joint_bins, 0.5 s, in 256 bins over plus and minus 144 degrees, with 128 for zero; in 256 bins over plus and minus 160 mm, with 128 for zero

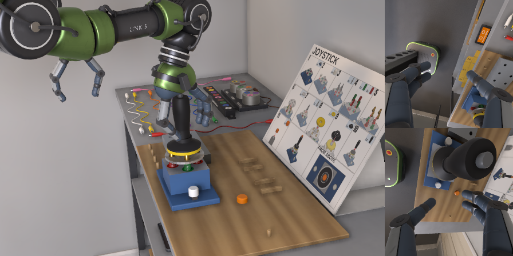R joints -29 38 52 3 -114 7, 602 64 191, 24 9 -97, 90 36 26, 49, tips 0 -34 145, 12 33 147, -12 33 146. L joints 29 -14 121 12 -73 161, 384 370 201, -7 -2 -100, 98 17 -7, 68, tips 0 43 145, 12 -42 146, -12 -42 147. Torso joints 836. Base. Camera 388 -939 601, 20 91 -37, 97 -24 -6

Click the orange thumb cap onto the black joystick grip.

128 128 123 111 137 93 100 128 128 128 128 128 128 128 128 128 128 128 128 128 128 128 138 128 128 128 128 128 128 128 128 128 128 128 128 128
